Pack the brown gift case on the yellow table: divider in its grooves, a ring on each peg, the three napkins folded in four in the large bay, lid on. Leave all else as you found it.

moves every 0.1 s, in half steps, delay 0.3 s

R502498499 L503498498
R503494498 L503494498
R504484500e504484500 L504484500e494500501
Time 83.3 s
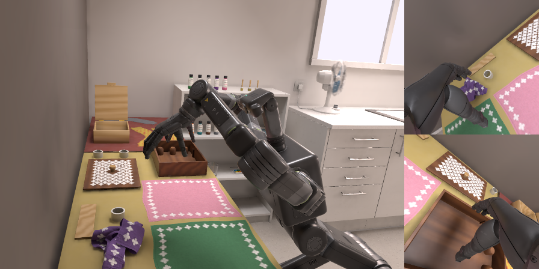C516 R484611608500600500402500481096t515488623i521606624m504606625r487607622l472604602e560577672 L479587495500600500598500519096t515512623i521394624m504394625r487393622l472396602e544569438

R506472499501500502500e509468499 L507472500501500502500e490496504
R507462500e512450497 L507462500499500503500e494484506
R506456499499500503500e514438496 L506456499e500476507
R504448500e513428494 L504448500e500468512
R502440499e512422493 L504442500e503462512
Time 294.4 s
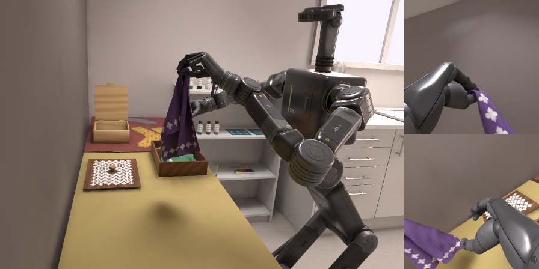C516 R488572573478526406403500523050t515514624i523579625m507579625r490540566l478539560e557565682 L486522518405525517524597496000t514464625i523451625m508450626r490457556l478459551e576570449

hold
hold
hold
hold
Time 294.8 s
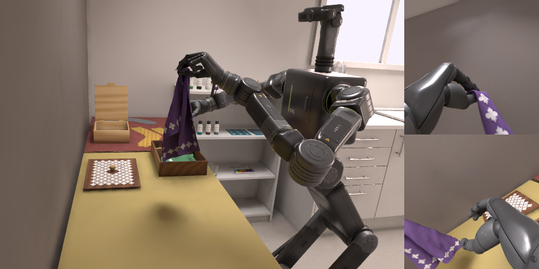C516 R488572573478526406403500523050t515514624i523579625m507579625r490540566l478539560e557565682 L486522518405525517524597496000t514464625i523451625m508450626r490457556l478459551e576570449

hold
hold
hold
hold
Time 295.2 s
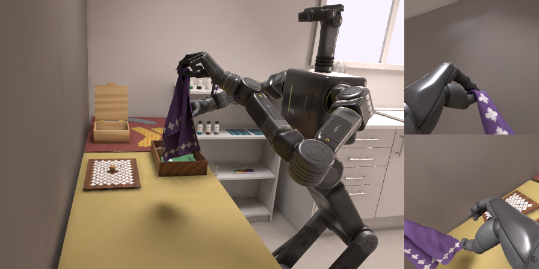C516 R488572573478526406403500523050t515514624i523579625m507579625r490540566l478539560e557565682 L486522518405525517524597496000t514464625i523451625m508450626r490457556l478459551e576570449

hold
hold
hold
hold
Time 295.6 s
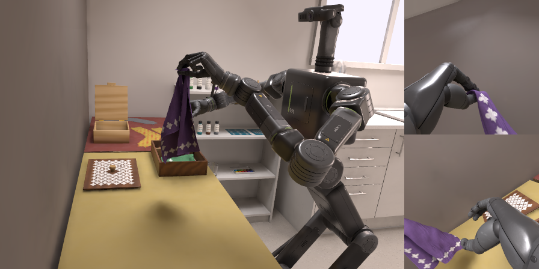C516 R488572573478526406403500523050t515514624i523579625m507579625r490540566l478539560e557565682 L486522518405525517524597496000t514464625i523451625m508450626r490457556l478459551e576570449

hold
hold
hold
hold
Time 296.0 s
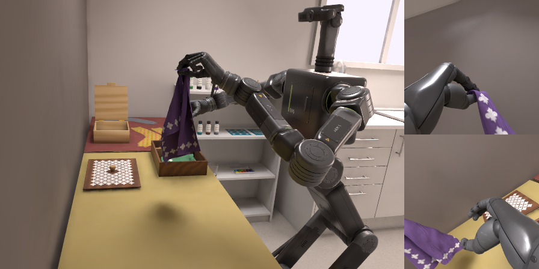C516 R488572573478526406403500523050t515514624i523579625m507579625r490540566l478539560e557565682 L486522518405525517524597496000t514464625i523451625m508450626r490457556l478459551e576570449

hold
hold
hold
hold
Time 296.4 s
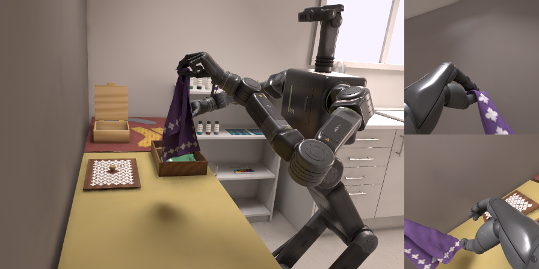C516 R488572573478526406403500523050t515514624i523579625m507579625r490540566l478539560e557565682 L486522518405525517524597496000t514464625i523451625m508450626r490457556l478459551e576570449

R508508479500506500500t500504500i500498500m500497500 L498498492500482500500
R516518457500512500500t500506500i500495500m500495500 L492498484501466502500
R522526440500514500500m500495500 L487498480501452502500
R521526438500516500500t500504500i500496500m500495500 L484500474498446501500e453510554
R521526435500516500500t500501500i501500500m500499500 L484498474498444501500e449502559
R523528434500518500500t501506499i500497500m500497499r500500499l501500499 L484498474500444500500e451498562
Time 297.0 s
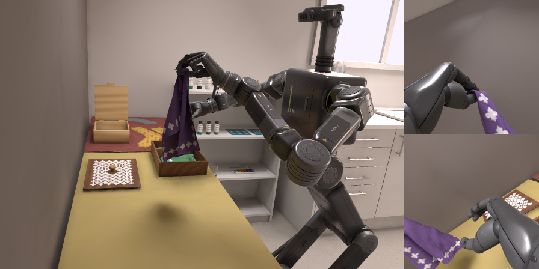C516 R490574568473526407404500528042t515519624i523576625m507575625r490540566l478539560e554574676 L485522516403524504524597500000t514464625i523451625m508450626r490457556l478459551e572572454

R525530433500518500500t501500500i500500501m500499500r500500501l501500500 L484496474500444500500e454498566
R527530432500518500500t500506499i499497499m500496499r500500499l500500499 L485498476500444500500e455492568
R526530435501518502500t499499501i500498500m500500501r500500501l500500501 L484498474500444500500e457488564
R526528435501518502500t500504500i500497500m500499500r500500499l500501500e501558406 L483498475500444500500e459482563
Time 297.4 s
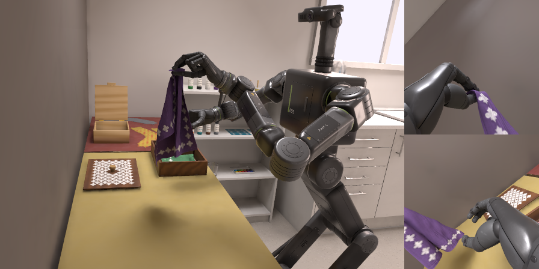C516 R493580556463526411408500538034t515523624i524573625m507572625r490540565l479539559e550590660 L482522510408524468523597508000t514464625i523451625m508450626r490457556l478459551e562572466

R522528437500516500500t500498501i500500501m500501501r500500501l500500501e505548408 L482498474500444500500e463478562
R521524438500516500500t500498500e508542413 L482496474500446500500e467474560
R519524444500514500500i500501500e514536419 L483498475500450500500e471474555
R519520451500512500500e513528429 L486498481500460500500
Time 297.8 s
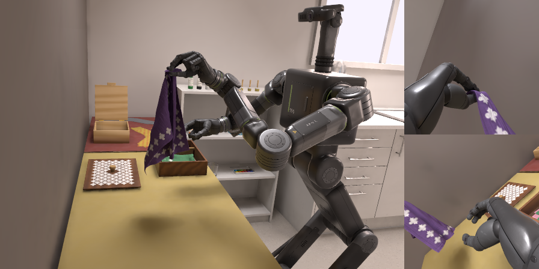C516 R497586543452526416413500549030t515525624i523570625m507570625r490540565l479539559e550602642 L478522503426524437518597516000t514464625i523451625m508451626r490457556l478459551e554569478

R513514468500508500500e508516455 L493498488500474500500
hold
hold
R503496501
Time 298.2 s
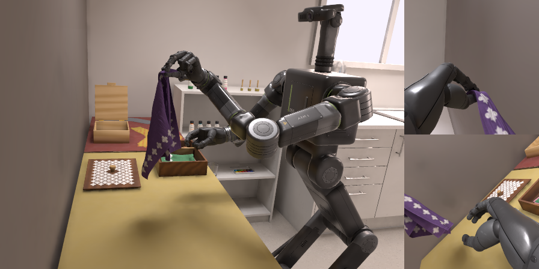C516 R500591533445526421418500557034t515522624i523571626m507571626r490540566l478539560e553607628 L476522498450524417513597521000t514464625i523451625m508451626r490457556l478459551e550565487

hold
hold
hold
hold
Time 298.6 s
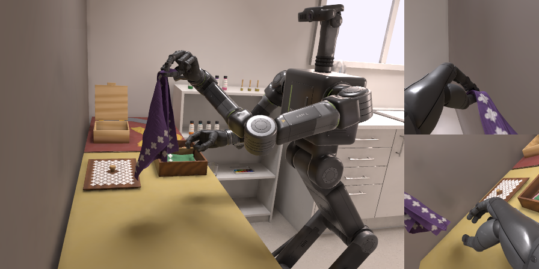C516 R501591532444526421418500558034t515522624i523571626m507571626r490540566l478539560e553607628 L476522498452524416512597521000t514464625i523451625m508451626r490457556l478459551e550564488

hold
hold
hold
hold
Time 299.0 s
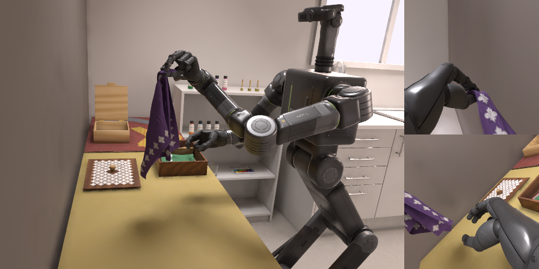C516 R501591532444526421418500558034t515522624i523571626m507571626r490540566l478539560e553607628 L476522498451524416512597521000t514464625i523451625m508451626r490457556l478459551e550564488

hold
hold
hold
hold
